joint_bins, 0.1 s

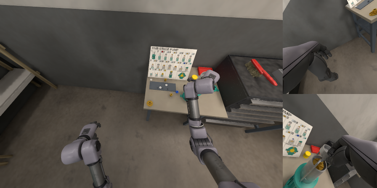R joints 21 17 104 -30 -81 41, 557 -485 1062, 25 -37 -89, 59 -67 44, 0, tips 15 42 124, 21 55 125, 5 54 126, -12 43 56, -28 40 51. L joints -15 -8 140 -7 -88 -9, 346 262 915, -1 6 -100, -100 2 1, 59, tips 15 -10 125, 24 -84 126, 5 -84 125, -14 -85 122, -36 -84 109. Torso joints 478. Base. Camera 225 -9 1574, 48 -7 -87, -14 -99 0

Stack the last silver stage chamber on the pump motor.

127 128 128 128 129 129 0 128 128 128 128 128 128 128 128 128 128 128 128 128 128 128 128 128 128 128 128 128 159 128 128 128 128 128 128 128 128 128 128 128 128 128 128 128 128 128 128 128
